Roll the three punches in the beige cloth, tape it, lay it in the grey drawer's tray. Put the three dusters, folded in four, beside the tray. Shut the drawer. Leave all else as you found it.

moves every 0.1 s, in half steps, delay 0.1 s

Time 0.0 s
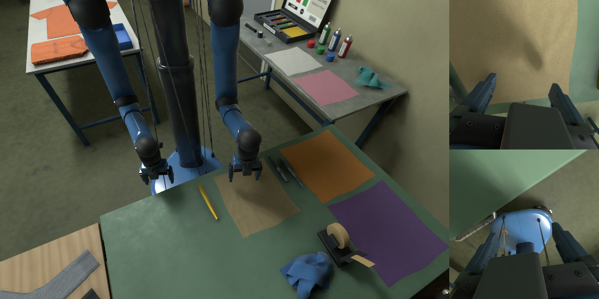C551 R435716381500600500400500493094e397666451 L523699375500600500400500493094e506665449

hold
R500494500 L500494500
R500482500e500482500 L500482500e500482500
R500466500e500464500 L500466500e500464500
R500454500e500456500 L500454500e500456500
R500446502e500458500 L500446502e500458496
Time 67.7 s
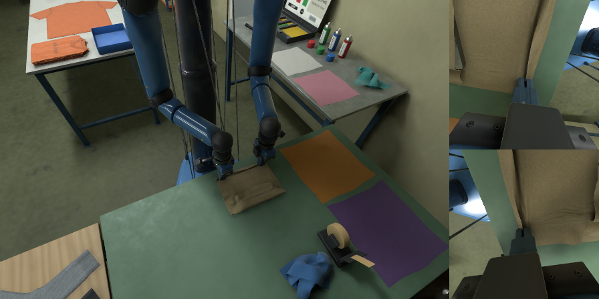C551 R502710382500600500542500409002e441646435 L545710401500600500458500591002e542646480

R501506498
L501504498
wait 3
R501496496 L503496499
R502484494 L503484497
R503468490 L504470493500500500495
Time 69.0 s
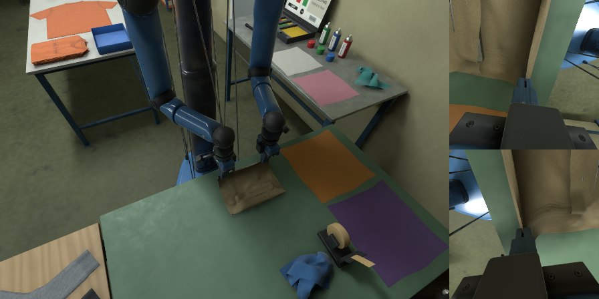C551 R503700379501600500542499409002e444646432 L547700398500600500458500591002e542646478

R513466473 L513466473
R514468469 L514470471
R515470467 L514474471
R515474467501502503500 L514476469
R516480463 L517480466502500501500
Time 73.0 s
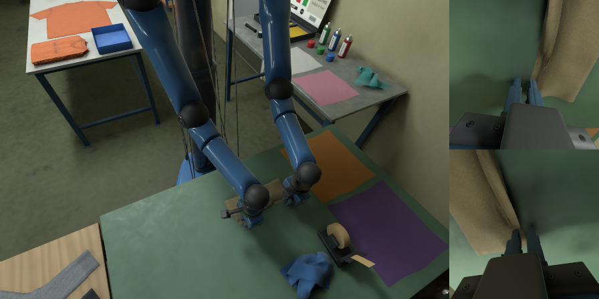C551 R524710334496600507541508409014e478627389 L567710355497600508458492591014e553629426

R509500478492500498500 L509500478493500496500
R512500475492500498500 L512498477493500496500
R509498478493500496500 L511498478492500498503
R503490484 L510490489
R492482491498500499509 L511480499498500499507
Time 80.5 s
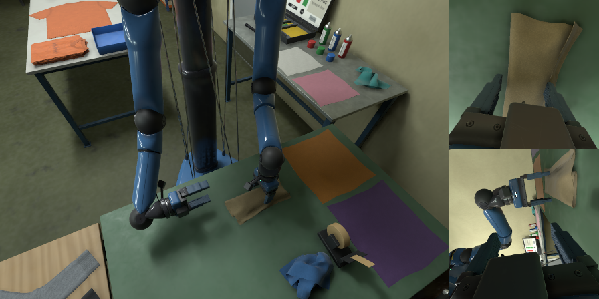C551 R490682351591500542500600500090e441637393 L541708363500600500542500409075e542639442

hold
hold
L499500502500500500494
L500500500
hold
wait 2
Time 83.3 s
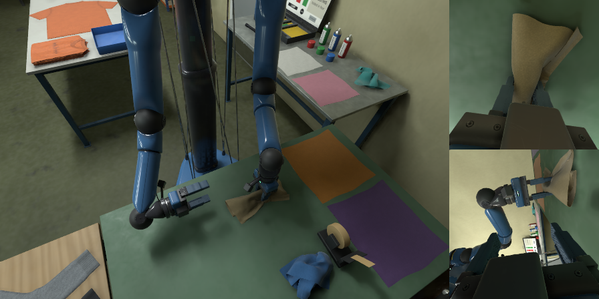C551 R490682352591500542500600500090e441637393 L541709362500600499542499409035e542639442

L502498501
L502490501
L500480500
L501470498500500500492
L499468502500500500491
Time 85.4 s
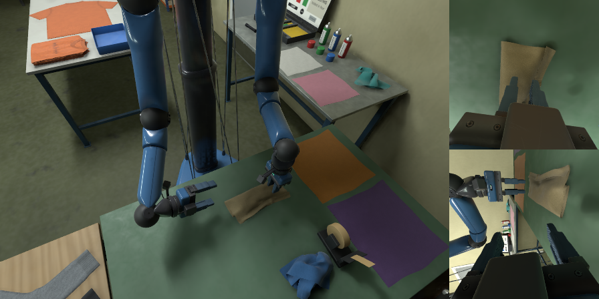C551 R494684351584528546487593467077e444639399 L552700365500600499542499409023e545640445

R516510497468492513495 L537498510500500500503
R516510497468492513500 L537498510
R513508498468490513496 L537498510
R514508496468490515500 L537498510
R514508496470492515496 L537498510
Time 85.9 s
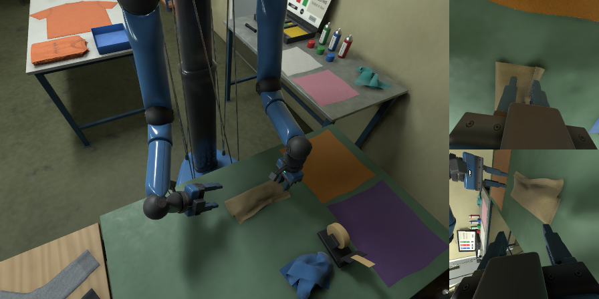C551 R498687350575551541480577439064e446641404 L563699368500600499542499409026e548640447

R514508496470492513500 L531500508503500499500
R514508496468490513496 L523500506
R512510495472486514500 L514498502
R510510495476480515496
R510510495480476515500
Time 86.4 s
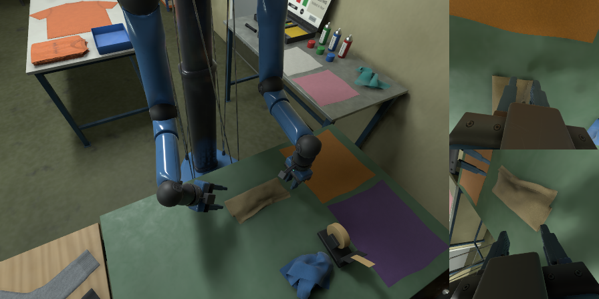C551 R502690349563572530479554418056e449643409 L570699369500600500542500409026e550640446

R510510495480474515496 L500500500
R508512494480474517500
R508512494482474517497
R508510494482474515500
R509510492480476517496
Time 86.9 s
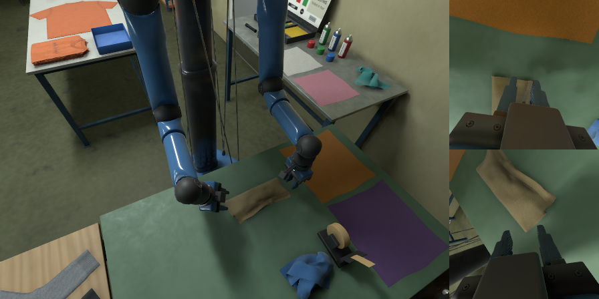C551 R505693347544585529493535407045e453641406 L570699369500600500542500409026e550640446

R509510492480476517500
R509508492480474515496
R509508492480474515500
R509510492480474517496
R509510492480476517500
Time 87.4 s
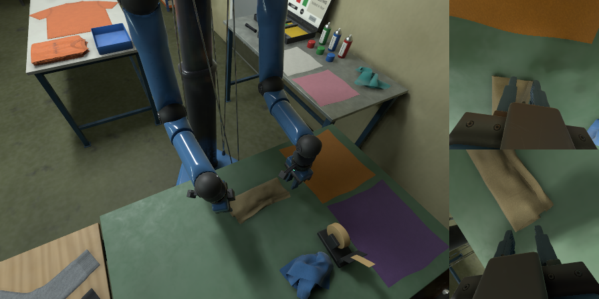C551 R507696345524595520513518402037e457640405 L570699369500600500542500409026e550640446

R509508492482476517496
R509508490482474517500
R509508490480474515500
R509506492484478511500
R506504494486484510500
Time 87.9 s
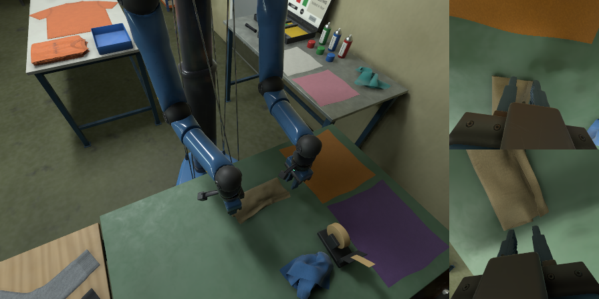C551 R510698343505600506535504406029e462640406 L570699369500600500542500409026e550640446

R503502497492492506500
hold
R500500500500500500500
hold
L500500500500500500503
R504504501 L496502501
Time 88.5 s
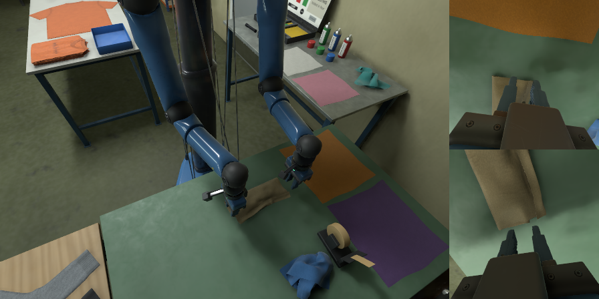C551 R510699342500600500542500409029e463640406 L570699369500600500542500409026e550640446

R509508505 L490508499
R515516507 L481516494
R520522509 L473520491
R517526506500498500500 L475524492
R511528504 L483528494
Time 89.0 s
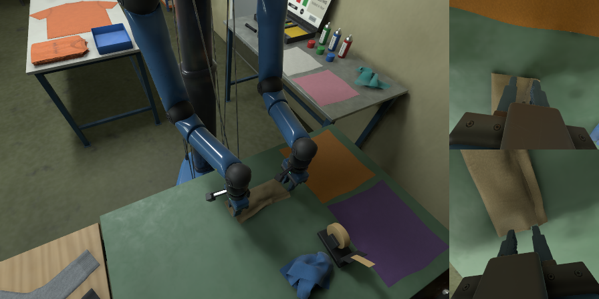C551 R514703343500600500542500409029e464639406 L566702368500600500542500409029e549640446

R505526504 L490528497497502501500
R501522503 L496522499
R500512500 L499512502500500500500
hold
L500500500
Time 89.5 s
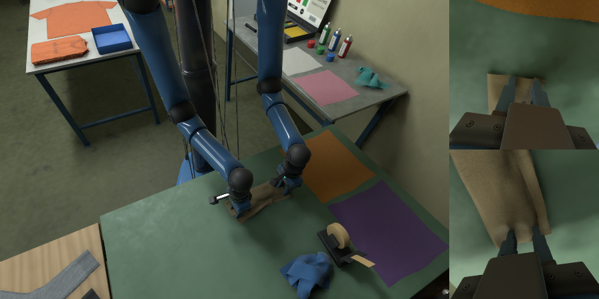C551 R515709344500600500542500409029e466639405 L564709367500600500541500409029e548640445

hold
hold
R500502500 L500500500
R500504500 L500502500
R500506500 L500504500
R499506502
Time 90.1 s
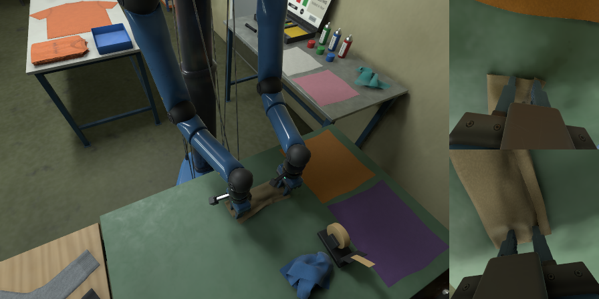C551 R515710343500600500542500409029e466639405 L564709367500600500542500409029e548640445

R499506502
R499506502 L499502502
R499508502 L500504500
L500504500
hold
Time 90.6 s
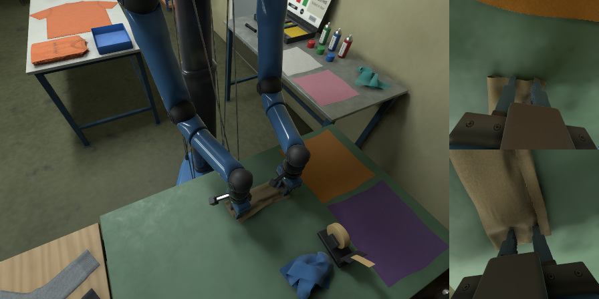C551 R515710344500600500542500409029e466639405 L564710368500600500542500409029e548640445

R500506500500500500494 L500504500500500500494
R499506502
R499506502500500500490 L499504502500500500490
R497506501
R497506501500500500494 L499506502500500500494
hold
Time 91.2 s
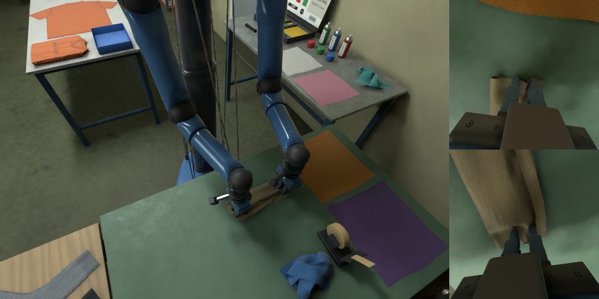C551 R515710344500600500543500409014e466639405 L564710368500600499542500409014e548640445

R499508502500500500495 L499506502500500500495
R499508504
R497508503500500500497 L501504504500500500497
hold
R497508503 L499506504
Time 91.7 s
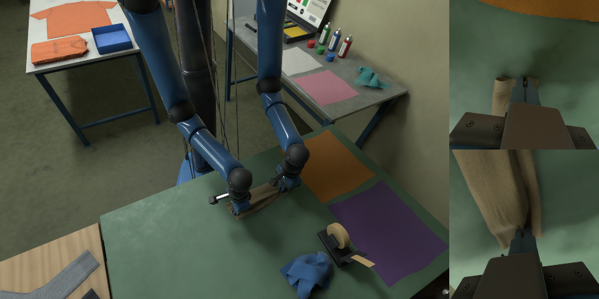C551 R515710344500600500543500410004e465639406 L563710368500600499542499409004e548640446

R496506505
hold
R497508503
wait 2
L499504504
hold
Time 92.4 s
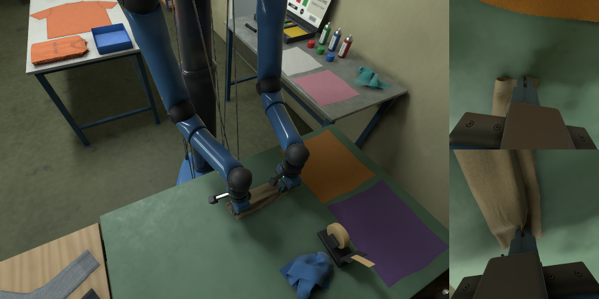C551 R515710345500600499543499409004e465639406 L563710369500600499542499409004e548640447

hold
R497506503
hold
R497504503 L500502500
hold
hold
R500500500500500500500
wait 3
R500500500500500500505 L501502503502500501505
hold
L500502500
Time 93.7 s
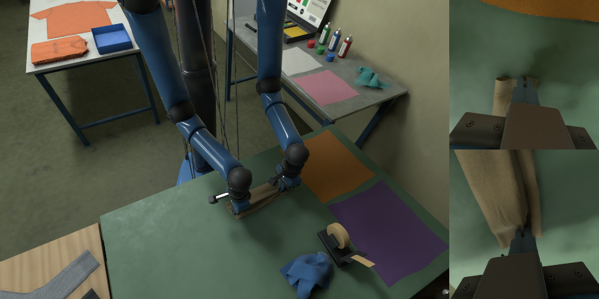C551 R515710345500600500543500409004e465639406 L563710369500600500542500409004e548640447

hold
hold
R500500500500500500495 L499500502500500500495
hold
L500502500
hold
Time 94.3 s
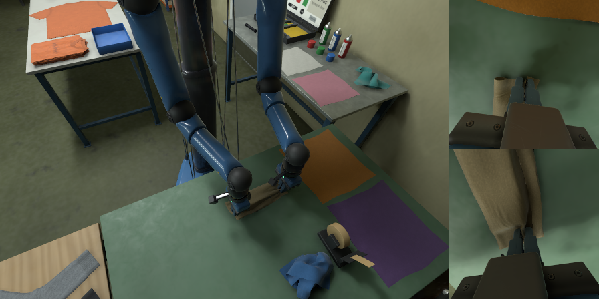C551 R515710345500600500543500409003e465639406 L563710369500600500542500409004e548640447

hold
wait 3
R497496503 L499496502
R496490507502502501500 L499490504
R495480509500502500500 L499484504
R495472509498502499500 L499478504501500498500
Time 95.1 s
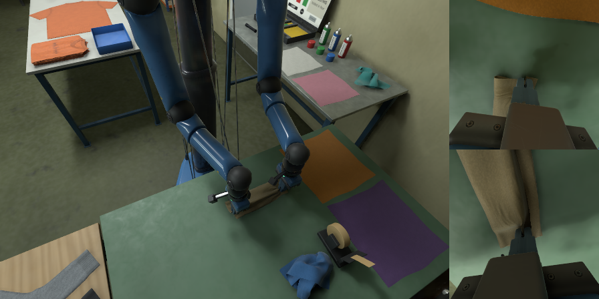C551 R514709345500600500542500409003e464640407 L563709369499600500542500409003e548641447

R494474511494500498500 L498476508499500497500
R494478513490500497500 L494478511493500496500
R494480513487500494500 L494480513489500494500
R494482513487500494500 L494480513489500494500
R494486513487500494500 L494482513487500494500
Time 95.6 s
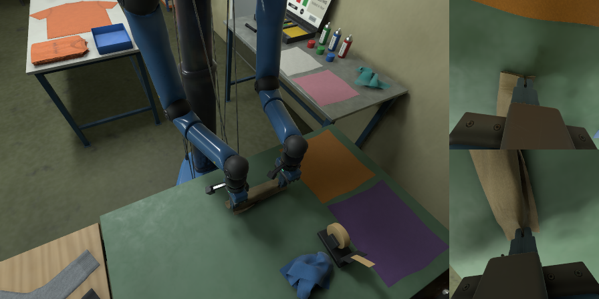C551 R513703348503600493541493409003e460642413 L562703371502600495542495409003e546642453

R494488513487500494500 L493486515485500493500
R493490515487500494500 L493488516485500493500
R493490515489500496500 L493488516487500494500
R494492511490500497500 L494490513489500494500
R497494510492500498500 L497492510490500497500
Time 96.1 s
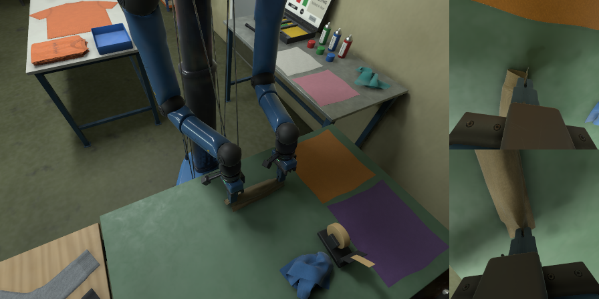C551 R511700352508598482540480411003e453645422 L560699375508598483541481411003e544645464

R499496504 L498496506494500498500
hold
hold
hold
hold
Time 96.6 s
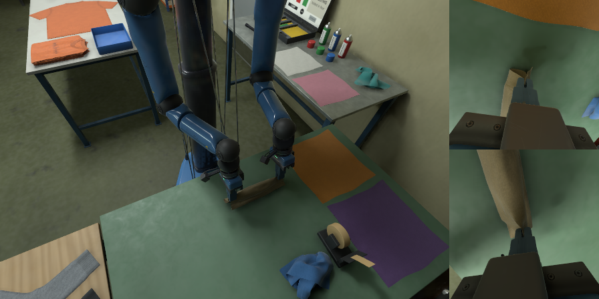C551 R511699353509597479540477411003e451645424 L560699376510597479540477412003e543645468

hold
hold
R497496503497500497500 L499496504496500499500
R496492507495500496500 L498494508495500496500
R494490513491500495500 L493490515491500495500
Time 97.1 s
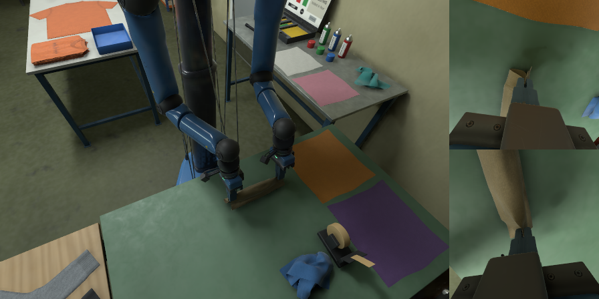C551 R511699353510597478540476412003e451645425 L560698377510597478540476412003e543645469

R493488516487500494500 L492486518487500494500
R492488518487500494500 L492488518485500493500
R492490518487500496500 L491492520487500494500
R493494516487500496500 L491496520487500494500
R493496516487500494500 L492498518485500493500
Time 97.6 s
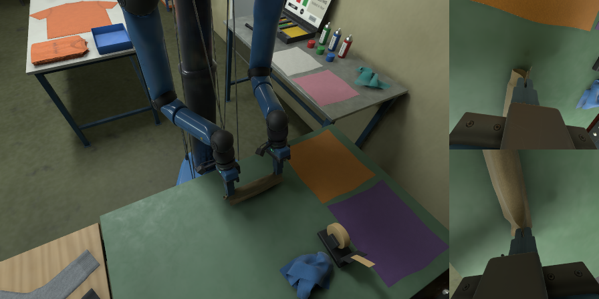C551 R509696357514594468539465415003e444646432 L558696381515593468539464415003e542646479

R493498516487500494500 L492502518485500493500
R490500518487500494500 L491504520485500493500
R490504518487500494500 L492506518487500494500
R492508518487500494500 L492508518487500494500
R492508518487500494500 L492510518487500494500
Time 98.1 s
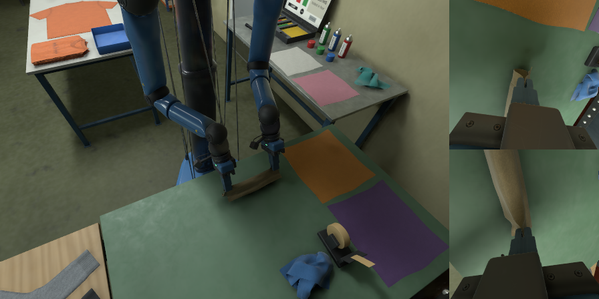C551 R507697361519588457536453420003e436645440 L556697386521587456536451420003e542645492

R492510518487500494500 L493512516487500496500
R493514516487500494500 L493514515489500496500
R493516515487500494500 L494516513489500494500
R491516514487500494500 L494516513489500494500
R493518515487500494500 L494516513487500494500
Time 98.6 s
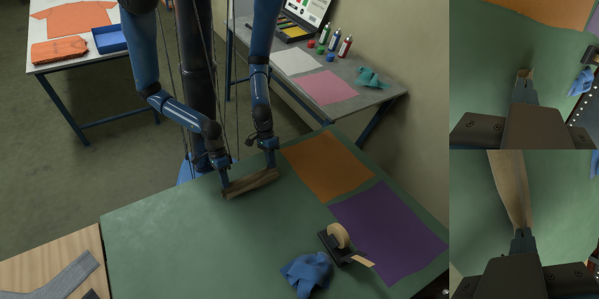C551 R505700366524581447533442426003e427643445 L554701390525581446534441427003e543643501

R494520513489500494500 L496518511487500494500
R494520511489498494500 L495518509489500494500
R498518508490498497500 L496516507492500498500
R498514506492500498500 L498510506494500498500
R499506504
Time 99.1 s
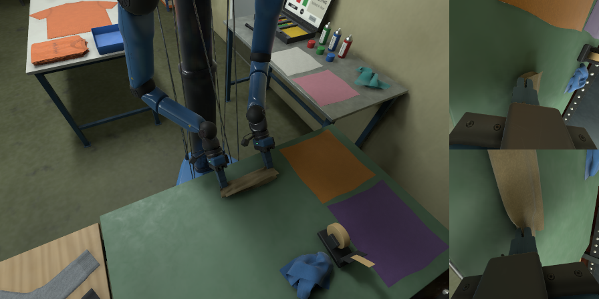C551 R504705369528574439531432433003e422642446 L552705393528573438531432433003e546641505

hold
hold
hold
L500500500
hold
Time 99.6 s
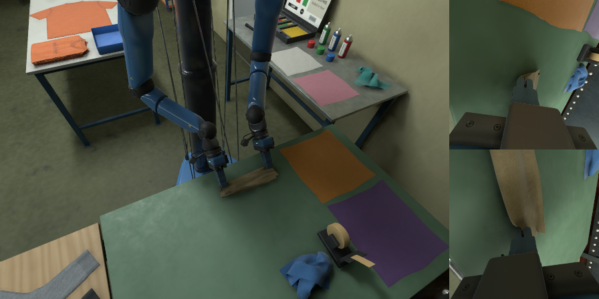C551 R503706370529573437530431434003e421642446 L552706393529573438530431434003e546641506

R501500498
hold
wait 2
R497498503498500499500 L499498502498500499500
R496498507496500499500 L496498505496500499500
R494498511497500497500 L495498509494500498500
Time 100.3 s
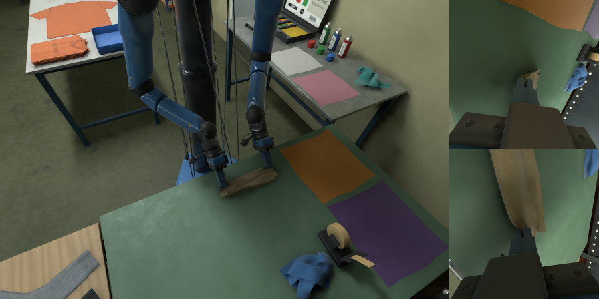C551 R503706370529572437530430435003e421642446 L552706393529572437530431435003e546641506

R493498515497500497500 L494498513494500498500
R493496516494500498500 L494498513495500496500
R493496516494500498500 L494498513493500496500
R491498516495500496500 L494498513492500498500
R491498514495500496500 L494500513494500498500
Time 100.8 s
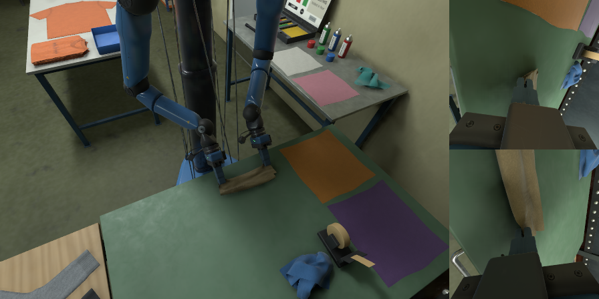C551 R502706374530568434528427438003e416640447 L551705396531567433528426439003e549640509

R493500515492500498500 L494502513494500498500
R493502515492500498500 L494504513494500498500
R493506515494500498500 L494504513495500496500
R493506515494500498500 L496504513495500496500
R494504513495500496500 L497504510494500498500
